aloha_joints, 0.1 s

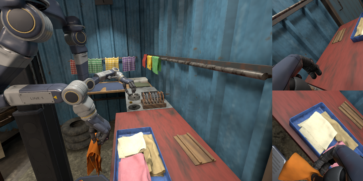R joints -11 -35 18 123 20 -74 -19, 223 -214 937, -35 -1 -94, 90 26 -34, 0, tips 17 44 122, 23 57 125, 6 54 124, -10 43 56, -22 42 51. L joints 50 7 1 86 59 -96 -90, 403 316 973, 27 -26 -93, -66 65 -37, 45, tips 15 -17 124, 24 -77 125, 7 -77 125, -10 -40 66, -21 -39 60. Torso joints 766. Base. Camera 359 -689 1290, 8 95 -29, 99 -10 -5
[0.865, 0.126, 0.018, 1.498, 1.031, -1.672, -1.571, 0.47, 0.015, -0.017, 0.124, 0.024, -0.077, 0.125, 0.007, -0.077, 0.125, -0.010, -0.040, 0.066, -0.021, -0.039, 0.060, -0.187, -0.610, 0.307, 2.149, 0.350, -1.300, -0.336, 0.00, 0.017, 0.044, 0.122, 0.023, 0.057, 0.125, 0.006, 0.054, 0.124, -0.010, 0.043, 0.056, -0.022, 0.042, 0.051, 0.766, 0.000, 0.000, 0.000]

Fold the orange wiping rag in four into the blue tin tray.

[0.865, 0.126, 0.018, 1.498, 1.031, -1.672, -1.571, 0.47, 0.015, -0.017, 0.124, 0.024, -0.076, 0.125, 0.006, -0.077, 0.125, -0.010, -0.041, 0.066, -0.021, -0.040, 0.059, -0.188, -0.606, 0.309, 2.147, 0.351, -1.303, -0.336, 0.00, 0.018, 0.058, 0.116, 0.022, 0.049, 0.122, 0.005, 0.046, 0.120, -0.011, 0.043, 0.056, -0.021, 0.042, 0.051, 0.766, 0.000, 0.000, 0.000]
